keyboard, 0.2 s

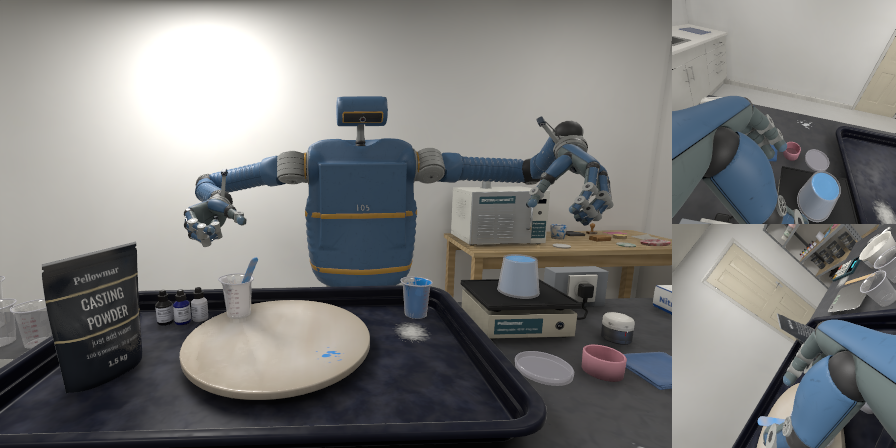R -326 186 1031, 71 14 -69, -70 15 -70, 48, tips 27 24 198, 27 125 200, 11 70 119, -18 65 106. L 610 135 1008, -61 76 -20, -37 -6 93, 110, tips 26 -7 198, 37 -142 200, 7 -143 199, -22 -143 194. Camera 452, 0 18 98, 100 1 0

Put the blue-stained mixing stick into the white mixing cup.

esc
